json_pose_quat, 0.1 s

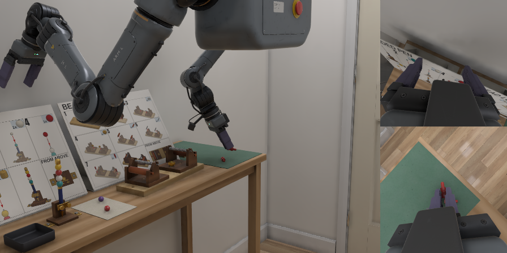R 319 -372 56, -35 -29 -89, -79 60 11, 12. L 614 291 344, 48 21 -85, 26 -96 -8, 94. Base. Camera -584 1007 464, 61 -77 -20, -79 -61 -2
{"right": {"position": [0.319, -0.372, 0.056], "rotation": [0.228, 0.443, -0.866, 0.053], "gripper": 0.012}, "left": {"position": [0.614, 0.291, 0.344], "rotation": [0.076, -0.955, -0.117, -0.260], "gripper": 0.094}, "base": [0.000, 0.000, 0.000]}

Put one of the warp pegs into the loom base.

{"right": {"position": [0.326, -0.355, 0.059], "rotation": [0.172, 0.473, -0.864, 0.003], "gripper": 0.000}, "left": {"rotation": [0.077, -0.955, -0.117, -0.260]}}
